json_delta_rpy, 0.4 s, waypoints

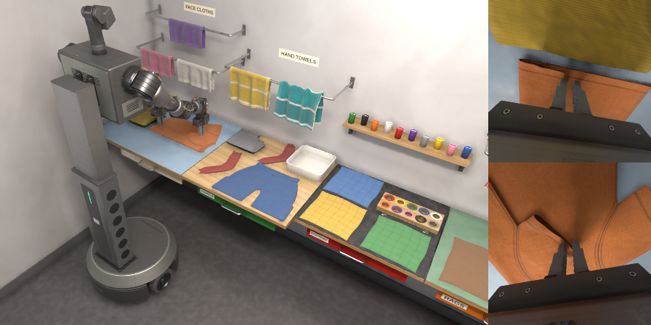R 609 -86 802, 0 0 -100, 100 0 0, 12. L 537 200 800, 0 0 -100, 100 0 0, 12. Base. Camera -948 -1467 2112, 67 45 -60, 58 -82 3

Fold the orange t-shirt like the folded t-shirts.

{"right": {"position": {"x": 26.3, "y": -7.9, "z": 18.1}, "rotation": {"roll": 0.0, "pitch": -3.8, "yaw": 0.0}, "grip": 0.27}, "left": {"position": {"x": 27.9, "y": 1.8, "z": 19.0}, "grip": 0.29}}
